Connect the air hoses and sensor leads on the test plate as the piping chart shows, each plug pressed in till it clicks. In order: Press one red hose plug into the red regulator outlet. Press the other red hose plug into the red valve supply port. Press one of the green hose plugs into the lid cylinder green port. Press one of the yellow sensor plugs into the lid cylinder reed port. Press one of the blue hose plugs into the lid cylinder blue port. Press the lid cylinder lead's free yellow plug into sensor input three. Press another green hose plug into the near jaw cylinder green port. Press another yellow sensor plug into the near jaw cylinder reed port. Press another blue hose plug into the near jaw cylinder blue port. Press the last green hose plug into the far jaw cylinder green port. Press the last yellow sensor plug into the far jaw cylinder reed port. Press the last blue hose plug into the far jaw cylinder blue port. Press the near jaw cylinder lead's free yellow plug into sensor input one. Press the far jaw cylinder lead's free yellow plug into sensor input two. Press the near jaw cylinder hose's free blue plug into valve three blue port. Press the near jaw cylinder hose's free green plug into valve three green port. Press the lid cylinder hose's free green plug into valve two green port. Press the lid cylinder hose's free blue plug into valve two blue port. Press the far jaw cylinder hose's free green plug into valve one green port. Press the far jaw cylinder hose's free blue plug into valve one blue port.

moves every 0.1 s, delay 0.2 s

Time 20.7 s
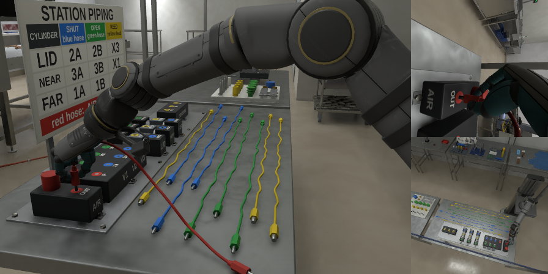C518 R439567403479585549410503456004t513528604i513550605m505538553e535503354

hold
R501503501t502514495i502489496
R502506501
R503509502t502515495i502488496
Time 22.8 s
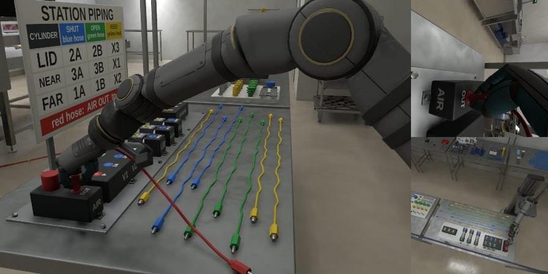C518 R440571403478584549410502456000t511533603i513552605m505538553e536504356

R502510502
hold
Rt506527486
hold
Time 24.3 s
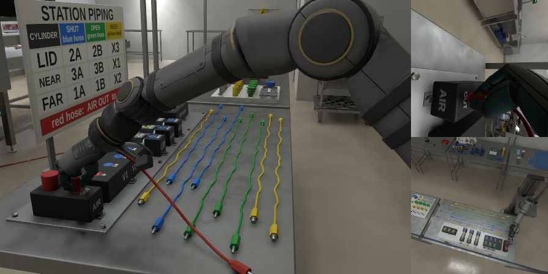C518 R440572403478585549410502456000t511532603i513552605m505538553e536504356

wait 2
Rt504522490i505475488
Rt501508497i501491497
Rt500499500i500501500
Rt500499500i500501500
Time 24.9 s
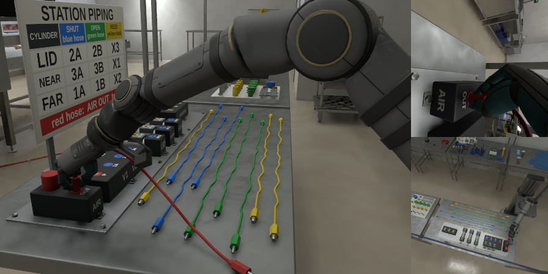C518 R440572403479585548410503456001t511531603i513552605m505538553e535504355

Rt500498500i500501500
Rt500498500i500501500
Rt500496500i500503500
hold
Rt501497500m500500501
Rt501497501i500500499m500499504
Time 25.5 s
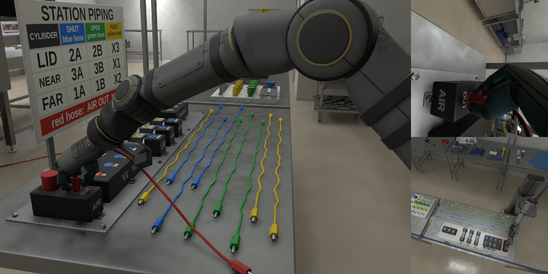C518 R440572403479585548410503456007t511527603i513556606m505538553e535504355

Rt501497501i500499500m500498506
R499499500500502500500m500499506
R499498500500505500500t501499500
R498497500500508500500m500501503
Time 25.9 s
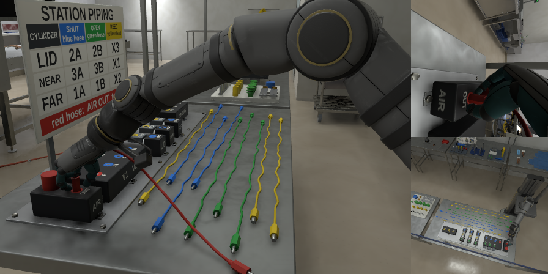C518 R440572403479585548410503456010t512524604i513557605m505536557e535504355

R499497501500509500500t501499500m500500502
R498497500500509500500m500500502
R498497500500508500500m500500502
R498497500500508500500
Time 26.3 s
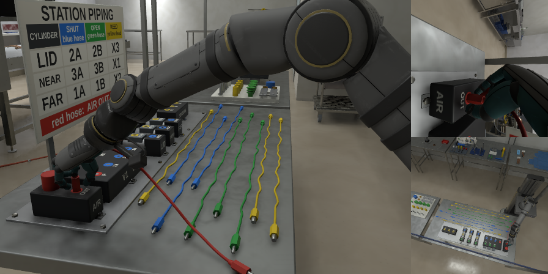C518 R440571403483585550407503463011t512523604i513556606m505537560e534503353

R498496500500508500500
R498497500500509500500
R498496500500509500500
R499497500500508500500
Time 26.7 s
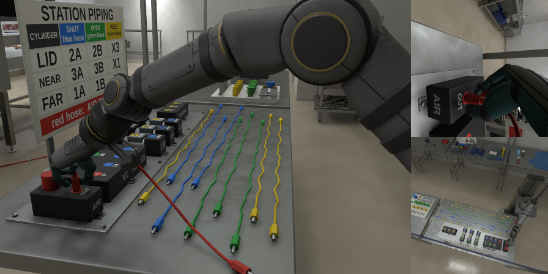C518 R439570403488585551404503473011t513523604i513556606m506537562e532503349

R499497501500507500500
hold
hold
hold
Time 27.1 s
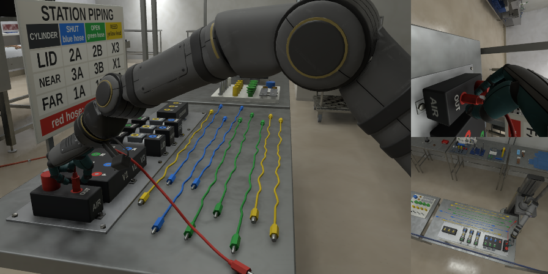C518 R439569403493585552402503482011t513523604i513556606m506537562e530503345

R500499500
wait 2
R501499499
R502496498
R502487493
R502475489
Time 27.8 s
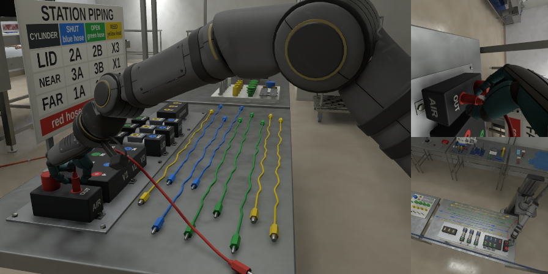C518 R439569403494585552401503484011t513523604i513556606m506537562e530503344

R502461485500501500500
R503451483500502500500
R507452483500507499500
R512460484500513498500
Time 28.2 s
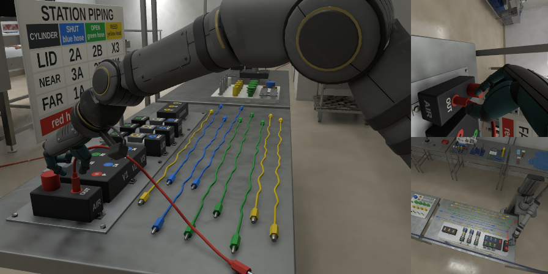C518 R440564400494585552401503484011t513523604i513556606m506537562e532500341

R517475486501519497500
R519487488501522497500
R520495490501524497500e497501468
R519497492501524497500
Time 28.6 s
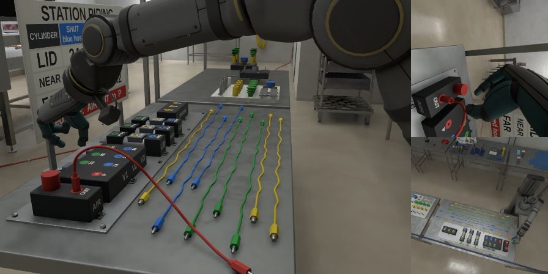C518 R444547394502585553400504497011t513523604i513556606m506537562e535496332

R519498492502524497500
R519498492502523497500
R520499492501523498500
R520499492501523497500
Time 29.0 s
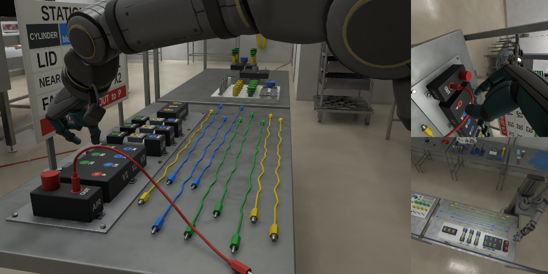C518 R451546390519584551403507525011t513523604i513556606m506537562e535496322

R520499492501523497500
R519498492501523497500
R519499492501523497500
R520498493501523497500
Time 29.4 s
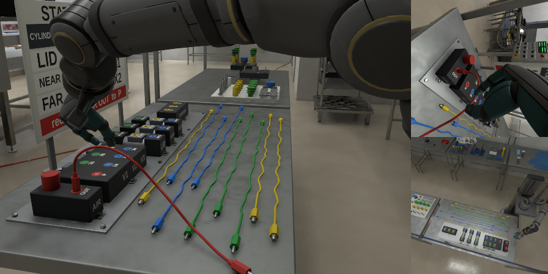C518 R459545387535583544414509551011t513523604i513556606m506537562e533499315

R520499492501523497500
R520499493501523497500
R520500493501523497500
R521501493501523497500
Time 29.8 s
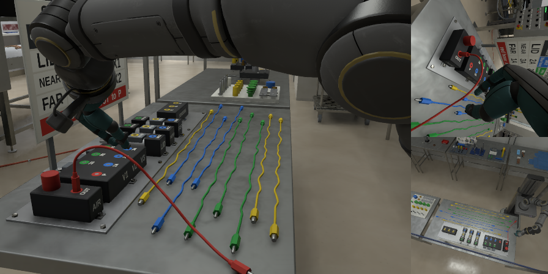C518 R466544384548581533432511572011t513523604i513556606m506537562e531502311

R521502493501523497500
R522503493501523497500e491512497
R522505493500523497500e491512497
R523507492501523497500
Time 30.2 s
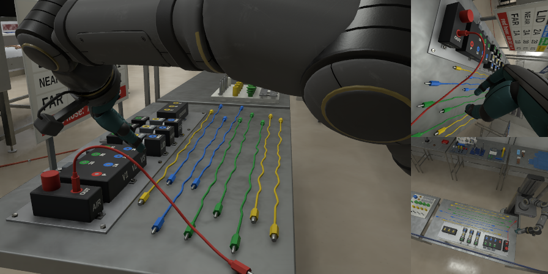C518 R474544381558579520455511589011t513523604i513556606m506537562e528505310

R523508492501523497500
R524510492501523497500
R524511492500523498500
R525512492500523498500
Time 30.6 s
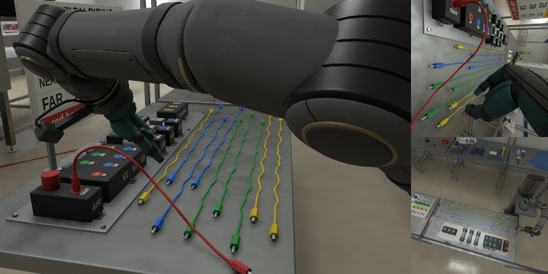C518 R481546378563577505478511597011t513523604i513556606m506537562e525509309

R526514492501523497500
R526515492501523497500
R526517492501523497500
R526517491501523498500
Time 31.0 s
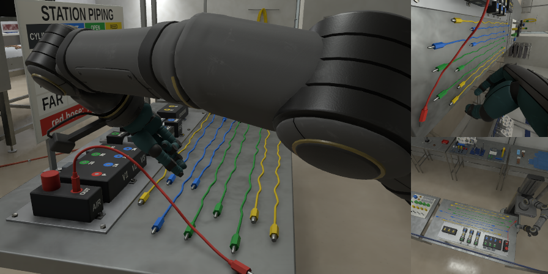C518 R491551374564575486510510599011t513523604i513556606m506537562e524511308

R527517491501523497500
R527517491500523497500
R527517492500523497500
R527519492501523498500
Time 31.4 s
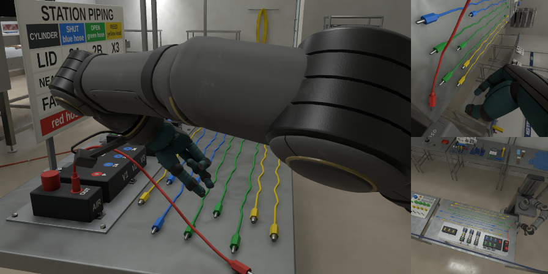C518 R499556370561574471534508594011t513523604i513556606m506537562e523513308

R525525492501521498500
R521532493501518498500e493513498
R514535495500512499500e492515499
R507531498
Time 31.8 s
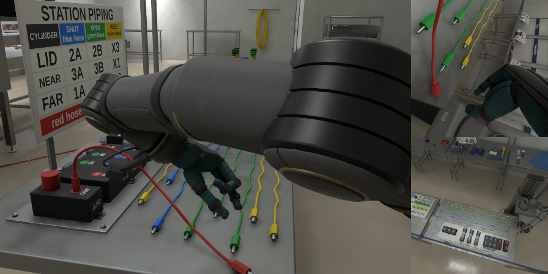C518 R509564366552572454562506579011t513523604i513556606m506537562e522515308

R503520500500502500500
R501509501
hold
hold
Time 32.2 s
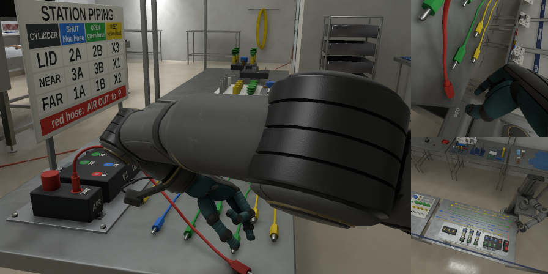C518 R513574365547572449570505572011t513523604i513556606m506537562e519519307

hold
R497510503
R495520506499500500500
R496528506
R498527503
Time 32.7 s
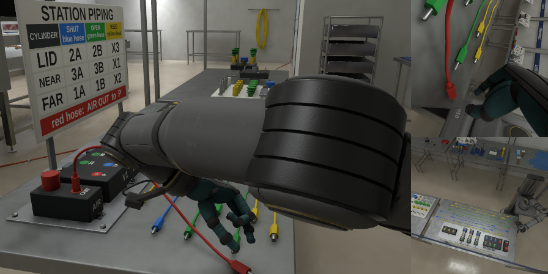C518 R513576365547572449570505571011t513523604i513556606m506537562e519520308

R501522500
R502515498
R502508499
hold
